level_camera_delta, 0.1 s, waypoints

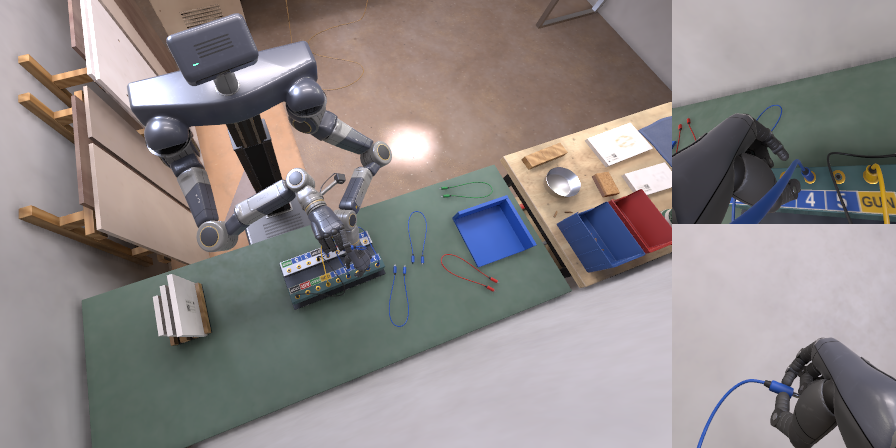R 41 787 212, 44 56 -70, 22 -83 -52, 1, tips 18 35 106, 18 57 108, 6 45 62, -10 43 56, -22 42 51. L 76 1134 236, -15 97 -18, -71 2 70, 15, tips 15 -26 124, 15 -68 125, 7 -44 74, -10 -40 66, -22 -39 59. Base. Camera 2131, 1 94 35, 100 -1 0

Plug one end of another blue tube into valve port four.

R450550520494500469499t502509495i502491495m500499501r499499500l501499500 L520410540485508531501t500500500i500500500m500500500r500500500l501500501 B500500500
